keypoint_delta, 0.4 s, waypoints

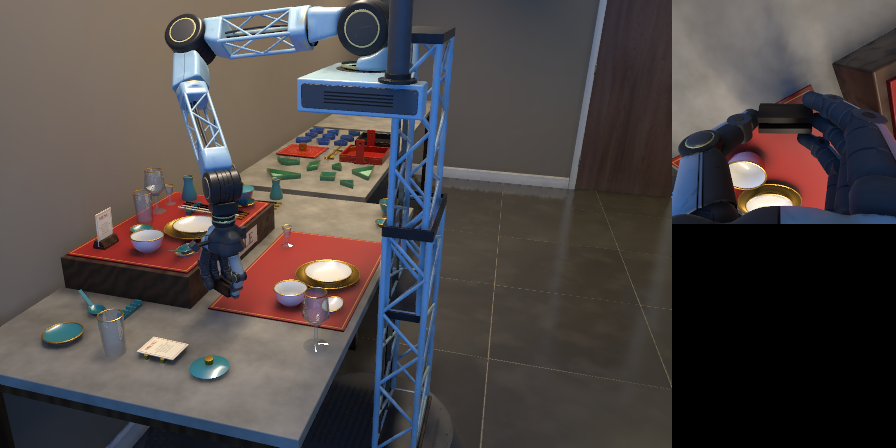R -283 737 1423, -2 100 2, -66 -3 75, 65, tips 0 -43 176, 30 31 177, 0 45 179, -30 31 177. Base. Camera 826, 1 37 93, 100 -2 0

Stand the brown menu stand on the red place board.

R521501551454500496553501508t500510499i500500500m500484498r500500500 B500500500
